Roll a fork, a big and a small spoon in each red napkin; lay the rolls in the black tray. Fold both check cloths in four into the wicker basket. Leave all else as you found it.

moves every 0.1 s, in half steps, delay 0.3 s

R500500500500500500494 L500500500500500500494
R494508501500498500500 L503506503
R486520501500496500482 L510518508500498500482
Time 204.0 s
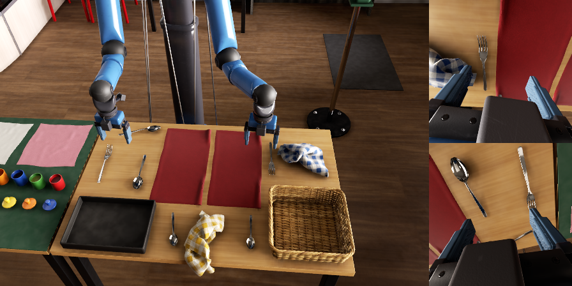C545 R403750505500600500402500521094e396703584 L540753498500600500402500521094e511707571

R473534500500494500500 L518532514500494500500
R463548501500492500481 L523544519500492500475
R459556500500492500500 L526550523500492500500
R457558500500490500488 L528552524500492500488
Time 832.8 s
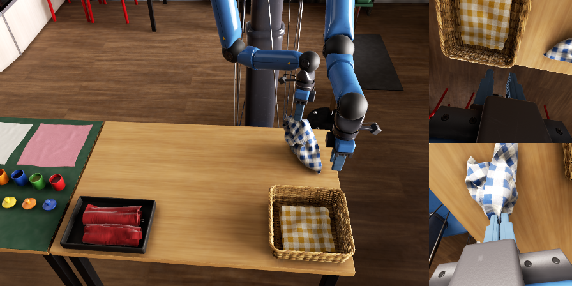C545 R578747526491596474467473409005e518704584 L592722444500600497509503600025e602669525

hold
hold
hold
hold
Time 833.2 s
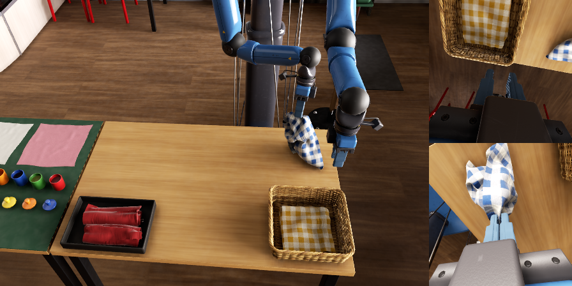C545 R578744526491596475467473409005e518698584 L592719444500600497509503600025e602664525

hold
hold
hold
L500498500
R498496499498500500500
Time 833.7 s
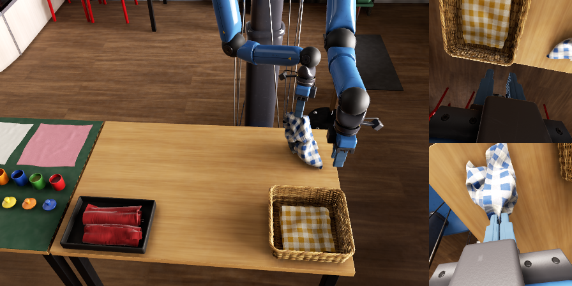C545 R578744526491596474467473409005e518698584 L592719444500600497509503600025e602664525

R494490493494498499500
R493484489492498500500
R488476484487498499500
R485470479485498499500
R482468478485498499500
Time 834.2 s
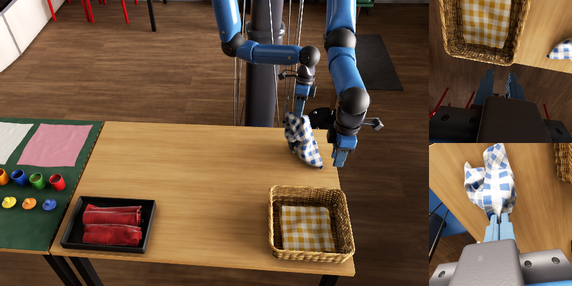C545 R578742525491596472468470410005e517699585 L592718444500600497509503600025e602664525

R482468478485498497500
R482466478483496498500
R482466478484496500500
R482466478484498500500
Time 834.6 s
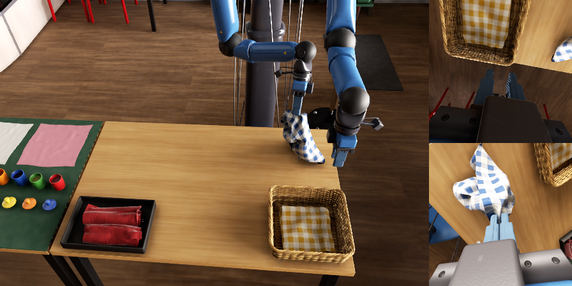C545 R574735520493592460469460414005e513699587 L592718444500600497509503600025e602664525

R482464478484498500500
R480462478484496500500
R478462478484496502500
R478462477484498502500
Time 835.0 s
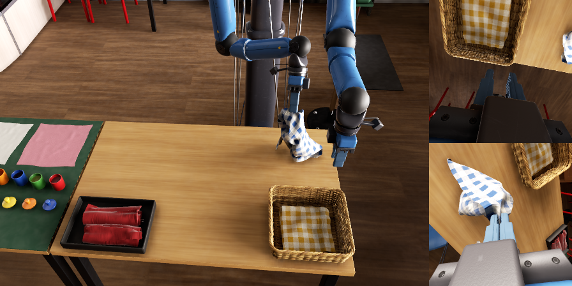C545 R569727514494586449471450418005e510700588 L592718444500600497509503600025e602664525

R478460477484498502500
R476458477482498502500
R476458477482498502500
R474456476482496504500
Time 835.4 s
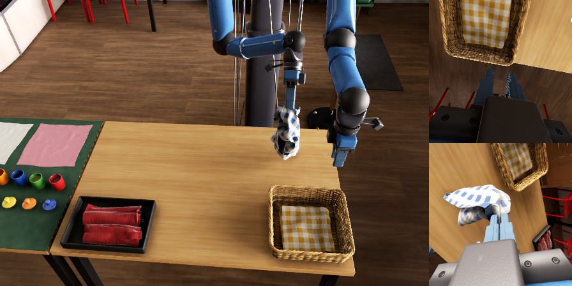C545 R565720510494580440473441424005e508700590 L592718444500600497509503600025e602664525

R474454476482498504500
R474454476482498504500
R472454476483498506500
R472454478483498506500
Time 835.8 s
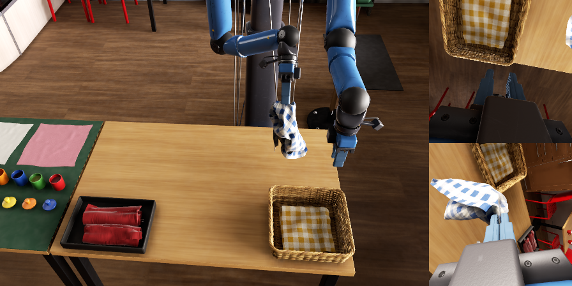C545 R559710505494571430477431431005e506700591 L592718444500600497509503600025e602664525

R474456477484498504500
R474456477484498504500
R474458479485498506500
R476460479487498505500
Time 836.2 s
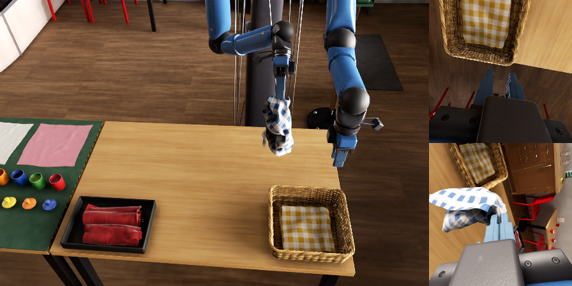C545 R552699499493561421481421441005e504700593 L592718444500600497509503600025e602664525

R478462478489498505500
R479462480489498505500
R479464480489498505500
R479466480491498504500
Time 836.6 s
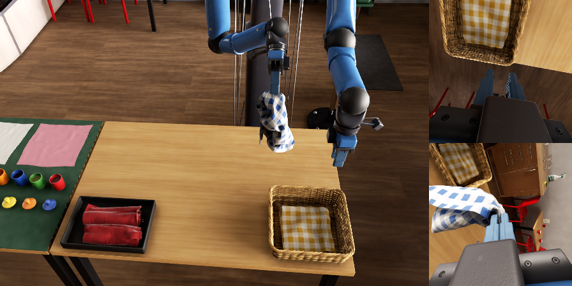C545 R547690494492553415486415449005e504700593 L592718444500600497509503600025e602664525

R479466482491500504500
R479464482491500504500
R479466482493498504500
R481468482495498503500
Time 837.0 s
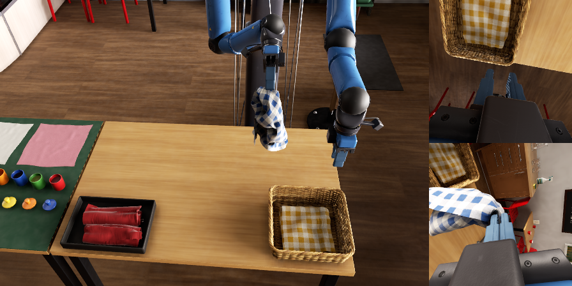C545 R542683490491547412489412454005e504700592 L592718444500600497509503600025e602664525

R481468482492498502500
R482468484493498504500
R482470484493500504500
R482470484493500504500
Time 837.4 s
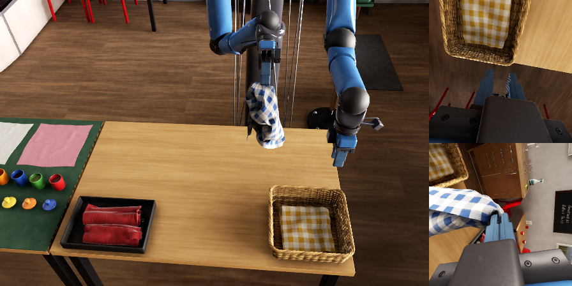C545 R538676486491542410492409458005e506700590 L592718444500600497509503600025e602664525

R484472485495498503500
R485474487495498503500
R487478491494500501500
R492486492496500501500
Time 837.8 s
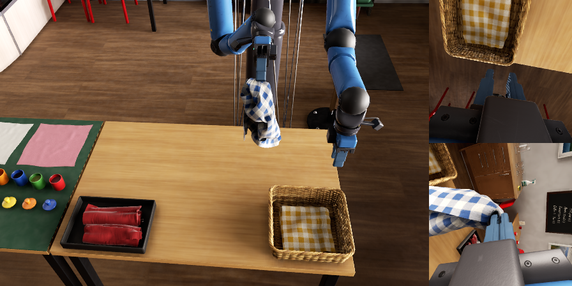C545 R533669482491537408495407463005e507700587 L592718444500600497509503600025e602664525

R495490495497500503500
hold
hold
hold
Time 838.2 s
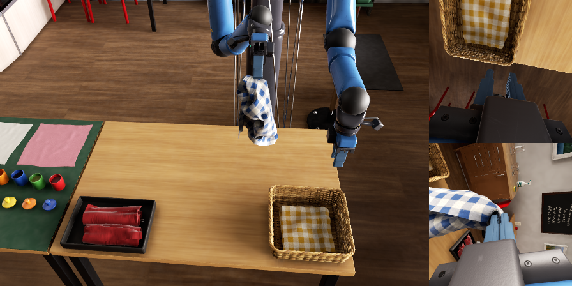C545 R531665480491534406497406466005e508700586 L592718444500600497509503600025e602664525

hold
hold
hold
hold
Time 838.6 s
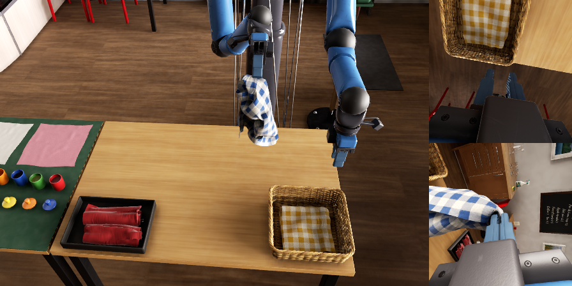C545 R531665480490534406497406466005e508700586 L592718444500600497509503600025e602664525

hold
hold
hold
hold
hold
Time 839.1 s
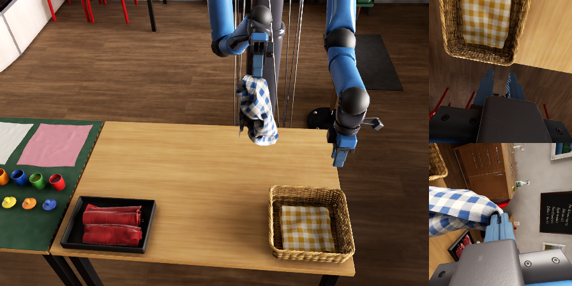C545 R531665480490534406497406466005e508700586 L592718444500600497509503600025e602664525

hold
hold
hold
hold
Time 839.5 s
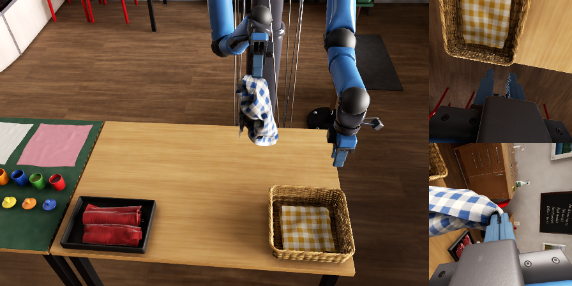C545 R531665480490534406497406466005e508700586 L592718444500600497509503600025e602664525

hold
L500502510500498508503
L501508520498496517504
L502512526495494524500
L504514532495492530507
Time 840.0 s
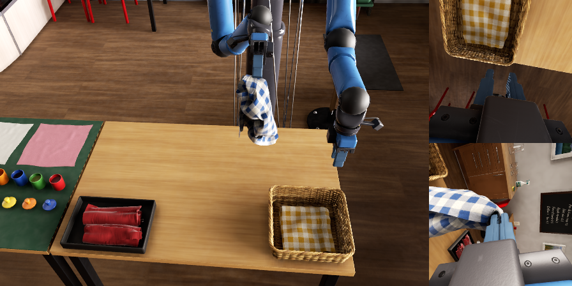C545 R531665480490534406497406466005e508700586 L592718445499600497509503600025e603666526

L503514536495490532500
L501516537495490532500
L498516535495492532500
L498514535495492532504
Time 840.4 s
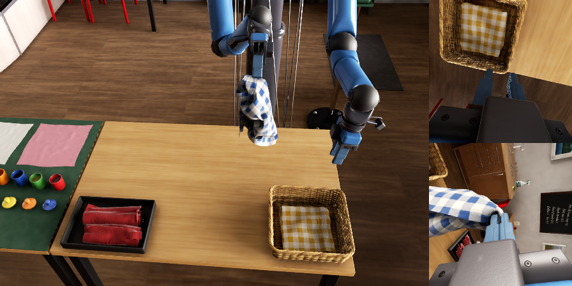C545 R531665480490534406497406466005e508700586 L593721450483598494504507600032e607673532

L498514533495492532500
L498516533497492532500
L498516535497490532500
L496514534495490532504
